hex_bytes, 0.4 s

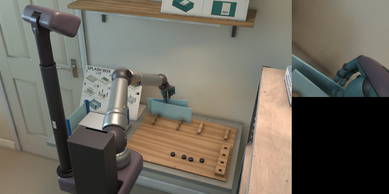R 124 1065 1684, 13 99 1, 31 -5 95, 12, tips 15 33 125, 24 60 126, 6 60 125, -10 40 66, -22 39 60. Base. Camera 1202, 0 53 85, 100 1 0

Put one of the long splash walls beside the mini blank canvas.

800800800800800800FFF7FF86C8018007937FD8007AA80E800800800800800800800800800
